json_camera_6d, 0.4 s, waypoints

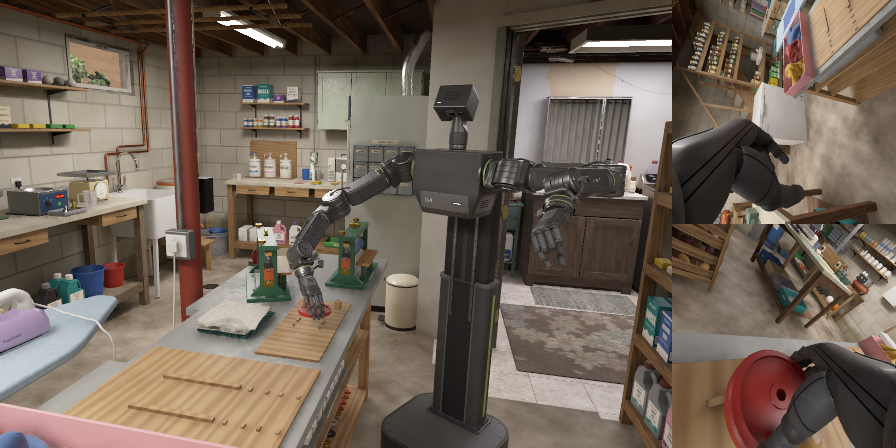R -72 288 1554, -2 98 21, 44 19 -88, 81, tips 14 -20 99, 18 97 100, 3 95 102, -11 91 102, -23 87 86. L 470 81 1006, 18 94 -28, 89 -3 45, 17, tips 12 -19 105, 13 -60 105, 5 -37 62, -8 -34 55, -18 -33 50. Base. Camera 667, 2 -98 -20
{"right": {"position": [-0.072, 0.288, 1.554], "rotation": [0.896, -0.077, 0.437, 0.443, 0.193, -0.875], "gripper": 0.081, "thumb": [0.014, -0.020, 0.099], "index": [0.018, 0.097, 0.100], "middle": [0.003, 0.095, 0.102], "ring": [-0.011, 0.091, 0.102], "little": [-0.023, 0.087, 0.086]}, "left": {"position": [0.470, 0.081, 1.006], "rotation": [-0.416, 0.329, 0.848, 0.892, -0.032, 0.450], "gripper": 0.017, "thumb": [0.012, -0.019, 0.105], "index": [0.013, -0.060, 0.105], "middle": [0.005, -0.037, 0.062], "ring": [-0.008, -0.034, 0.055], "little": [-0.018, -0.033, 0.050]}, "base": [0.000, 0.000, 0.000]}

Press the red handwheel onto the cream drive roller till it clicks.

{"right": {"position": [-0.075, 0.280, 1.549], "rotation": [0.896, -0.079, 0.437, 0.444, 0.193, -0.875], "gripper": 0.081, "thumb": [0.010, -0.003, 0.104], "index": [0.018, 0.081, 0.105], "middle": [0.003, 0.089, 0.103], "ring": [-0.010, 0.085, 0.104], "little": [-0.023, 0.088, 0.086]}, "left": {"position": [0.470, 0.081, 1.006], "rotation": [-0.411, 0.331, 0.849, 0.895, -0.032, 0.445], "gripper": 0.017, "thumb": [0.012, -0.019, 0.105], "index": [0.013, -0.059, 0.105], "middle": [0.005, -0.037, 0.061], "ring": [-0.008, -0.034, 0.055], "little": [-0.018, -0.033, 0.049]}, "base": [0.000, 0.000, 0.000]}
